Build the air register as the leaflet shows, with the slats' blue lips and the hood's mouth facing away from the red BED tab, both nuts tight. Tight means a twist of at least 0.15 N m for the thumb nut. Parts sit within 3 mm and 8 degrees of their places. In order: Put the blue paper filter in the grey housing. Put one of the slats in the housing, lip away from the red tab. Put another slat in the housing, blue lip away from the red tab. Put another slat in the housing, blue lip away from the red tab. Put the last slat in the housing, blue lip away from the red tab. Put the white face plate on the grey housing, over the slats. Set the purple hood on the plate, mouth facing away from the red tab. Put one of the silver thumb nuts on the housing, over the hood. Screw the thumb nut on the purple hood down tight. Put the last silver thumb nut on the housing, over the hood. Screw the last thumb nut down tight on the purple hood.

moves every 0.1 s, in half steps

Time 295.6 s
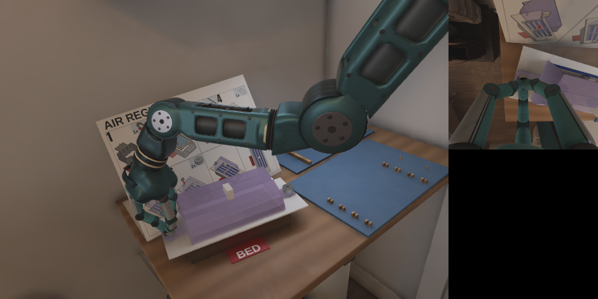C529 R457605376506600501599494512000t500492651i506504652m494504652e535545359

R500492500500478500500t500501501i499499501
R500494500498428500500
R500496502496398500500t500503501
R500498502494386500500t500505497i492495495m508496496
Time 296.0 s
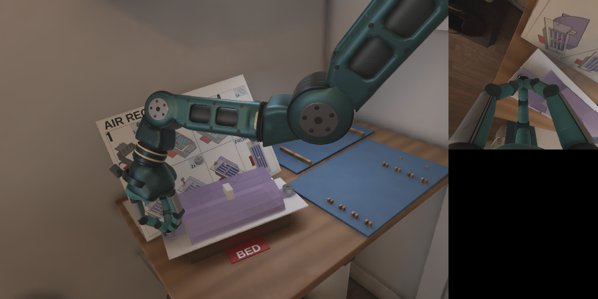C529 R458604375506600502579494561001t500492653i507504654m491505653e532543362

R496504502494408500500t500516490i478487484m522487485
R496516502496456500500t500526482i467481470m533481472
R500518502500516500500t500528480i465480466m534480468
R502514500504574500500
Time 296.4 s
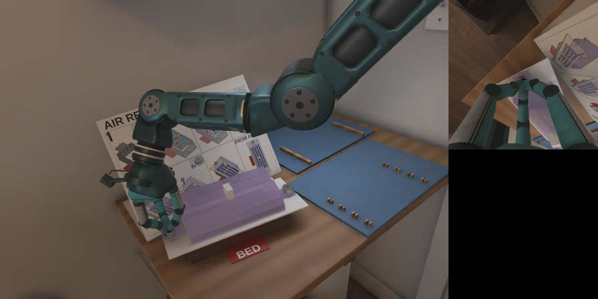C529 R457605376505600502568496573000t500494651i505503652m494503652e526538365

R502514500508606500500i466480468m533481469
R504514500506612500500
R504510500504594502500t500525482i467481470m532482471
R504500500504552500500t500515490i479488483m520488484
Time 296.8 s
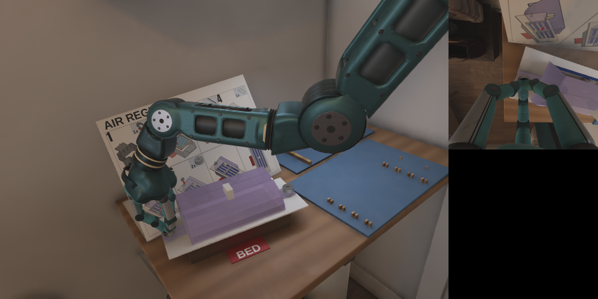C529 R457605375505600501599495511000t500494651i505503652m494503652e535545359

R504492502502502500500t500502501i499499501m502499501
R502492502498446500500t500506497i490494494m510494495
R500496502494408498500t500517489i476486481m523487482
R498498502494390498500t500529479i464479465m535480466
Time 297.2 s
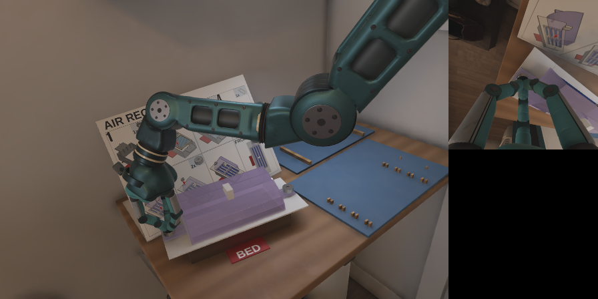C529 R458604376506600502584494554000t500493652i506503653m494503652e532544361

R496502502494394500500
R496512500496436500500i465480467m534480468
R498518500500490500500
R502514500504552500500t500524483i469482472m531482472
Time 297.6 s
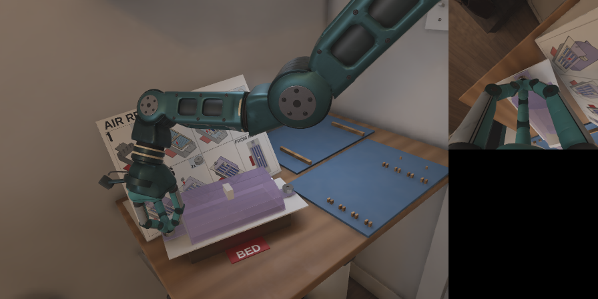C529 R457605376505600502563495578000t500494652i505503652m495503652e525538366

R504514500506596502500t500527481i466480468m533481468
R504516500506612502500m534480468
R502514500504606500500
R502504500502570500500t500520486i473484477m527485477
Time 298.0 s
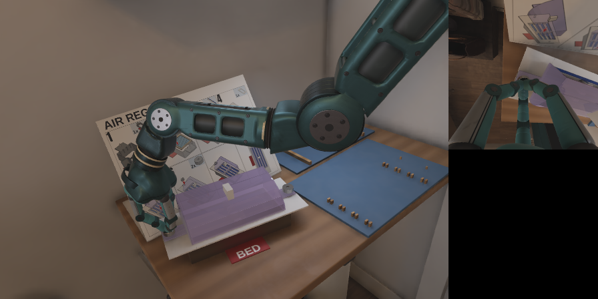C529 R457605376505600501599495514000t500494652i505503652m495503652e534545359

R504494500502524500500t500500501i499499500m502499500
R502492500500468500500t500502499i494497497m505497497
R500494500496420500500t500514492i480489486m519489487
R500498502494394498500t500525483i468481472m532482472
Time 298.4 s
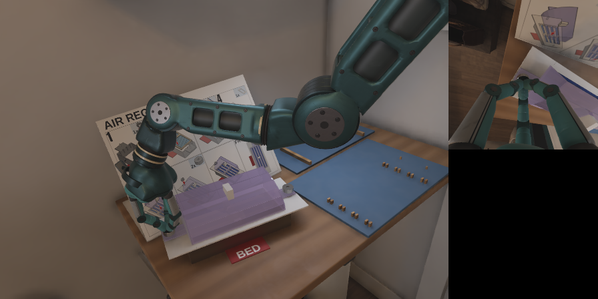C529 R458605375506600502593494537000t500493652i506504653m494504653e533544360

R498500504494386500500t500528480i465480466m535480467
R496506502494416502500
R498516500
R500516500502528500500t500526481i467481468m533481468
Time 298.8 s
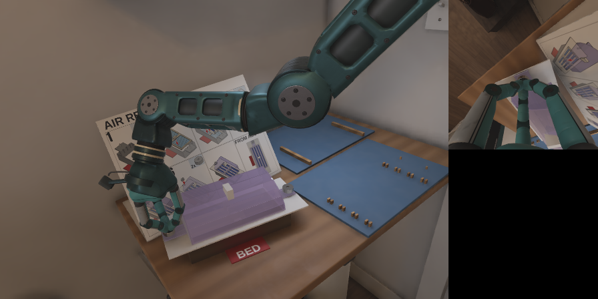C529 R457605376505600501559496581000t500494652i505503652m495503652e525538366

R502514500506584500500t500522485i471483475m529483475
R502514500506610500500t500527481i466480468m534480468
R502514500506612500500
R502508500504586500500t500524483i469482472m531482472
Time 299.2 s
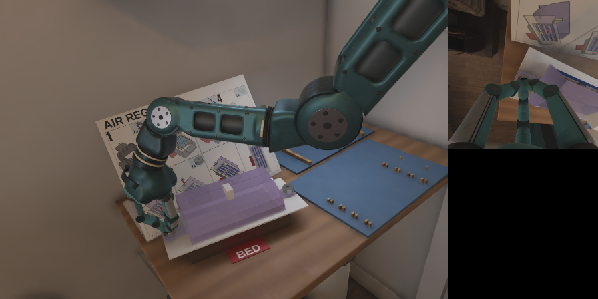C529 R457605375505600502598494519000t500494651i505503652m495503652e534545360

R502498500502544502500t500511492i483490486m517490486
R502494500500490500500t500499501i499500500m501500500
R500494500498436498500t500509495i486492491m514492491
R500496502496402498500t500520488i473485479m526485479
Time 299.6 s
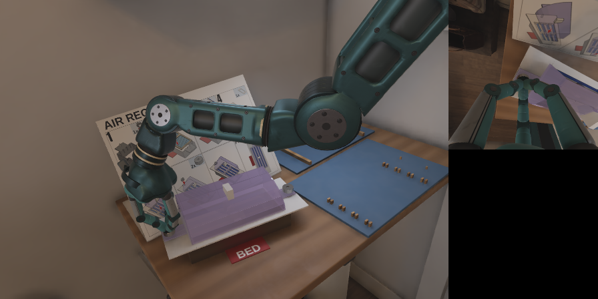C529 R458605375506600502592493539000t500493652i506503653m494503652e534545360

R500498504494388500500t500528480i465480467m535480467
R498502502494402502500
R496512500496444502500t500526481
R498518500500502500500t500522485i470483474m529483474
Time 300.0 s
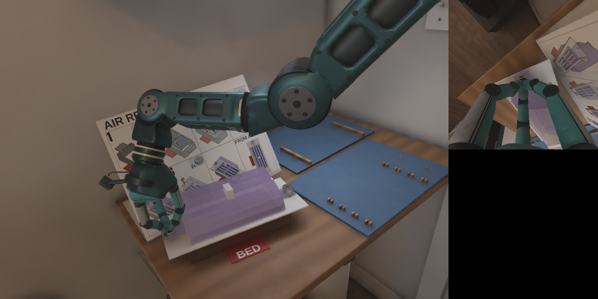C529 R457605376505600502557496582000t500494651i505503652m495503652e526538366

R502514500504562500500t500516489i478487482m522487482
R502514500506602500500t500521485i472484475m528484475
R502514500506612500500t500526481i467481468m533481468
R502514500506602502500
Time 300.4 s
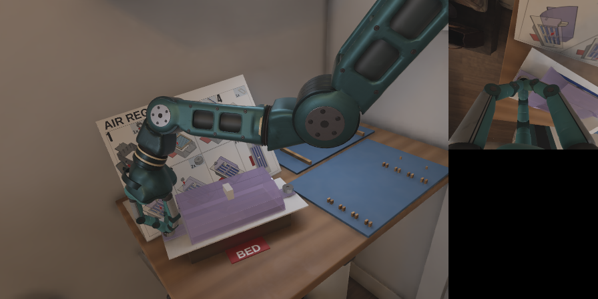C529 R457606376505600502596494526000t500494651i505503652m495503651e533544360

R502514500504562502500
Rt500526482
hold
Rm533481469
hold
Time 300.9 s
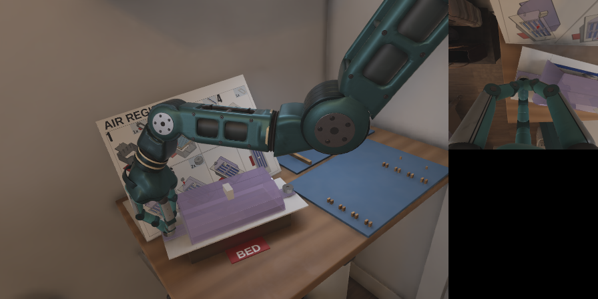C529 R457606375505600502600495509000t500494651i505503652m495503651e535546358

hold
R502502500t500525483i467481470m533481470
R502494500500494498500t500500501i490494495m510494495
R500492502498456498500t500502502i499499501m501499501
R500494502496416500500t500501501i499500500m500500501
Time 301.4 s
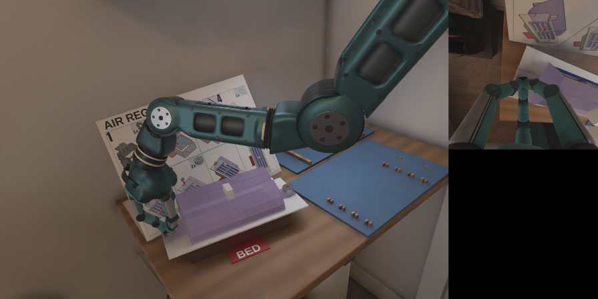C529 R457605376506600502595494531000t500492653i507504654m493504654e535545359

R500496502494394500500t500510495i486492492m513492492
R498500502494388498500t500521486i472484478m528484478
R496508502494422500500t500529478i463479464m537479464
R498518500i464479465m536479465
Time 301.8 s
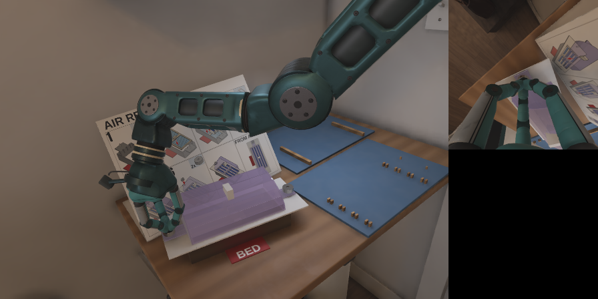C529 R457605376505600502557496582000t500494652i505503652m495503653e526538366

R502516500502534500500t500524483i469482472m531482472
R502516498506586500500t500528480i465480467m535480466
R502516500506610500500
R502516500506612500500
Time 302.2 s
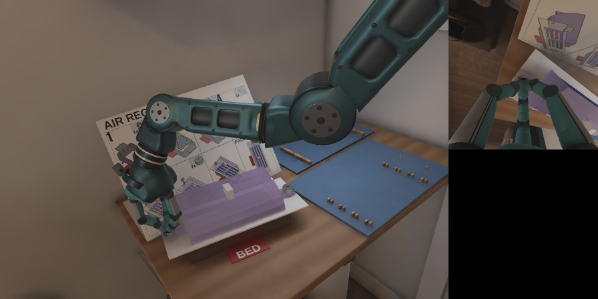C529 R457605376505600502594494535000t500494652i505503652m495503652e532543361

R502508500504584502500t500524483i469482472m531482472
R502498498502538502500t500508494i487492490m513492490
R502494500500484500500t500499500i498499499m502499499
R500494500498432498500t500511494i484491489m516491489
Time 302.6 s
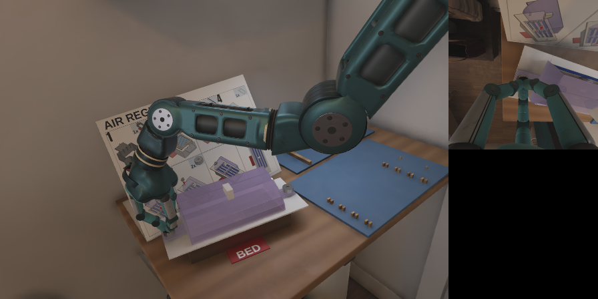C529 R458605376506600502597494523000t500492652i506504653m494504653e535546359

R500496502496400498500t500522486i471483476m529483476
R498498502494386500500t500529480i465480466m535480466
R496504502494404500500i465480467m535480467
R496514500496450500500
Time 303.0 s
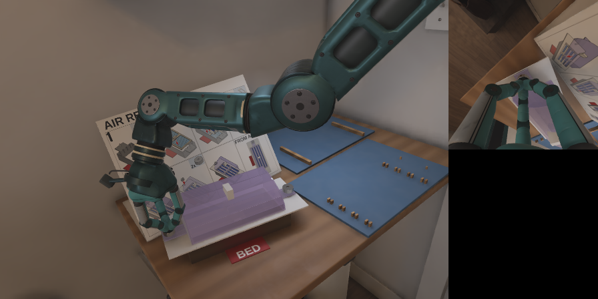C529 R457605376505600502558495582000t500494651i505503652m495503652e526539365

R500518500500510500500t500525482i468481470m532481470
R502516500504568502500t500524483i469482472m531482472
R502516500506604500500t500527481i466480468m534480468
R502516500506612500500
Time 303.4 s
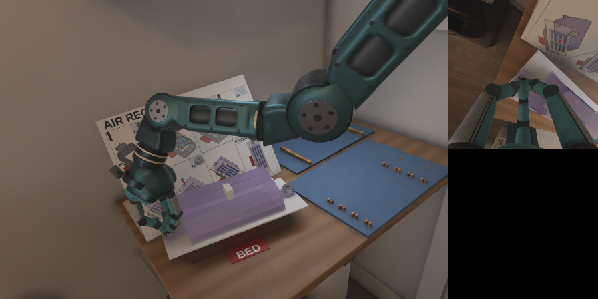C529 R457606376505600502590494542000t500494651i505503652m495503652e531542362

R502512500504598502500t500526482i467481470m533481470
R502502500504558502500t500516489i478487481m522487481
R502494500502506500500t500502501i499499500m502499500
R500494500498450498500t500506497i490494494m510494494
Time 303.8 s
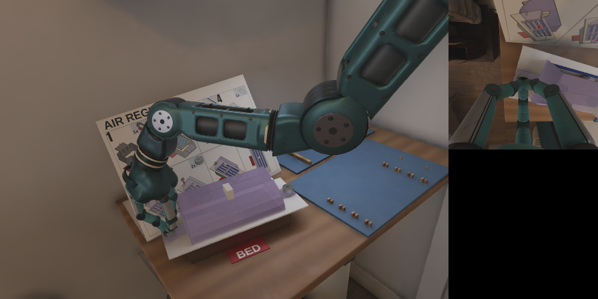C529 R458605375506600502598494518000t500493653i507504653m493504653e535546358

R498494500496410498500t500517490i477487483m523487483
R500498502494392500500t500528480i465480468m535480468
R500500502494392500500t500528479i465480466m535480466
R498510502496430500500t500527480i465480467m535480467
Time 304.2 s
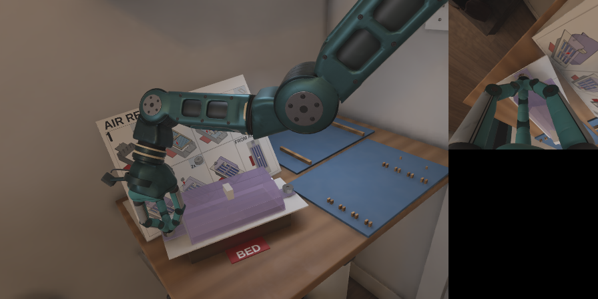C529 R458605376505600502560495580000t500494652i505503652m495503652e527540365

R498518500498482500500t500526480i466480467m534480467
R500516500502546500500t500521485i472484475m528484475
R500516500506594500500t500526481i467481468m534481468
R502516500506612502500
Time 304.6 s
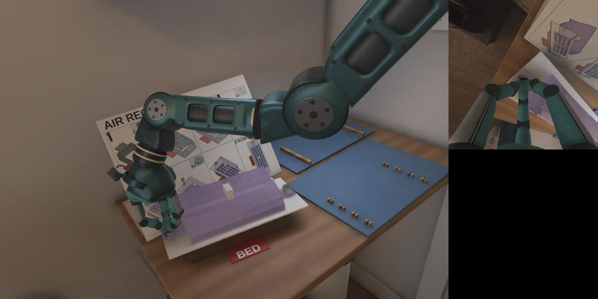C529 R457606376506600502581494559000t500494651i505503652m495503652e530541363

R502514500506610502500
R500506500504574502500t500521486i472484476m528484476
R500496500t500501500i497498499m503498499
R500494500500472500500
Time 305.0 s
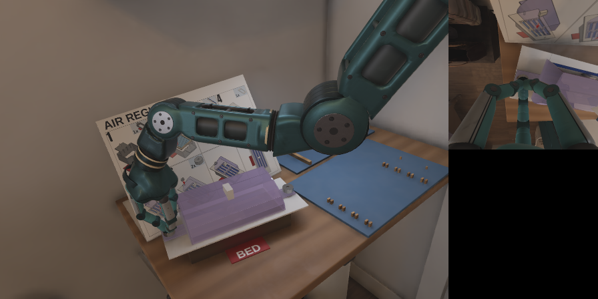C529 R458605375506600502599494513000t500493652i506504653m494504653e535546358

R500494502496424498500t500512493i482490488m518490488
R500496502494396498500t500524484i470482474m531482474
R498498502494386500500t500528480i465480466m535480466
R498506502494414502500
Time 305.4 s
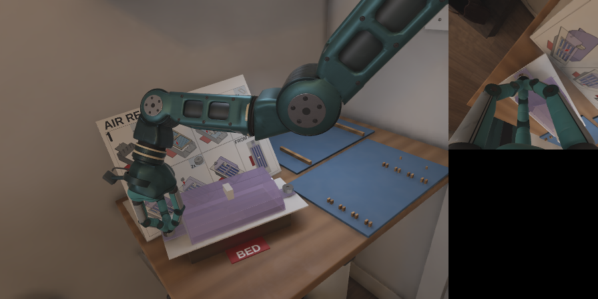C529 R458605376506600502570494571000t500494651i505503652m495503653e528540364

R498516500498460502500i466480467
R500518500502520500500t500523484i469482472m531482472
R500516500504578500500t500517488i476486480m524486480
R500516500506608500500t500511493i484491488m517490488
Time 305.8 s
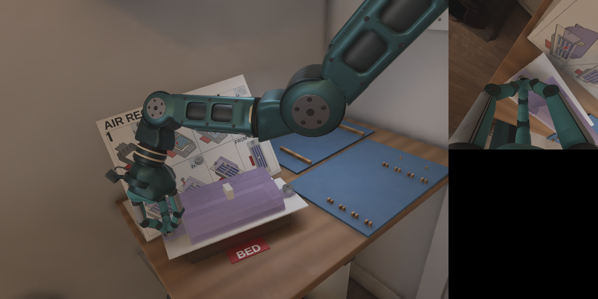C529 R457606376505600502582495557000t500493651i505503652m495503652e529541364

R500516500506614500500t500504497i492495494m508495494
R500510500506592502500t500502498i494497496m506497496
R502498500504548502500t500497499i500500498m500500498
R502492500500494500500t500500501i500500501m500500501
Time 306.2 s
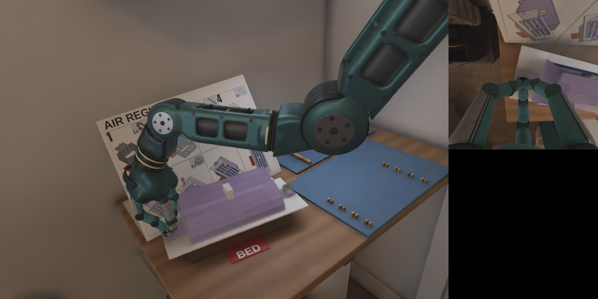C529 R458606375506600502599494509000t500491651i507504652m493504652e535546358

R498494502498440500500t500500502i499499501
R498496502496404500500
R500498502494390498500t500503500m503498499
R498502502494398500500t500507496i490494494m510494494
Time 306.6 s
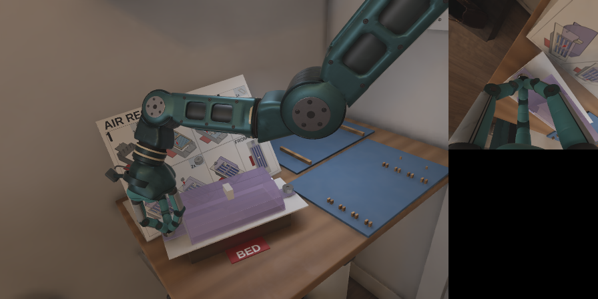C529 R458605376506600502576494565001t500491653i507504654m493504653e530541363

R498512500496440500500t500518489i477486482m523487482
R498518500500496500500t500527481i466481468m533481469
R502516500502556500500t500525482i468482470m532481470
R502514498506598500500t500527481i466481468m534480468
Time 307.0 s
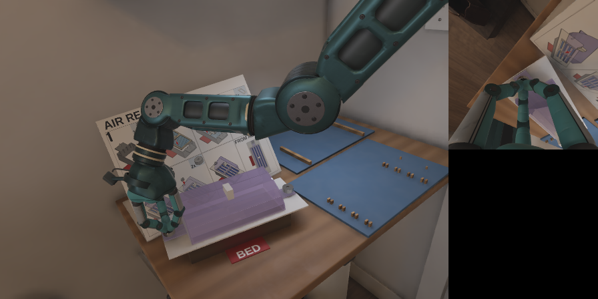C529 R457606376505600502577495564000t500494651i505503651m495503652e528540364

R504514500506612500500i467481469
R502514500506604502500
R502514500504566502500
R502514500502526502500
